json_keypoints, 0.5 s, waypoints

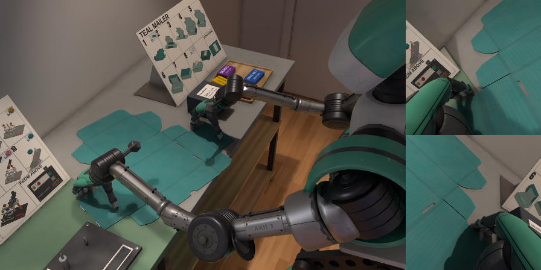R 575 -220 757, -4 1 -100, 98 -19 -5, 96, tips 15 -12 123, 21 106 124, 4 107 125, -13 107 122, -28 104 102. L 710 179 757, -4 0 -100, -98 19 4, 96, tips 15 12 123, 21 -106 124, 4 -106 125, -13 -107 122, -28 -104 102. Base. Camera 84 734 1635, 36 -68 -64, -89 -46 -1
{"right": {"points": [580.6, -220.7, 876.6, 518.4, -208.3, 759.4, 632.1, -230.8, 754.1], "thumb": [15.0, -12.0, 123.1], "index": [21.1, 105.7, 124.2], "middle": [3.9, 106.6, 125.0], "ring": [-12.5, 106.7, 121.6], "little": [-28.1, 104.4, 102.2]}, "left": {"points": [714.8, 178.2, 876.5, 652.7, 189.6, 759.2, 766.5, 167.6, 754.1], "thumb": [15.0, 12.0, 123.1], "index": [21.1, -105.7, 124.2], "middle": [3.9, -106.3, 125.1], "ring": [-12.6, -106.9, 121.6], "little": [-28.2, -104.4, 102.2]}, "base": [0.0, 0.0, 0.000]}

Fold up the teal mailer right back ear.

{"right": {"points": [561.8, -218.7, 873.5, 498.4, -209.1, 756.6, 612.9, -226.7, 750.6], "thumb": [14.9, -11.9, 123.1], "index": [21.1, 105.6, 124.3], "middle": [3.8, 105.1, 125.5], "ring": [-12.6, 106.7, 121.6]}, "left": {"points": [668.8, 187.2, 873.2, 605.9, 196.2, 756.0, 720.5, 178.7, 750.6], "middle": [4.0, -106.2, 125.3]}, "base": [0.0, -0.1, 0.000]}
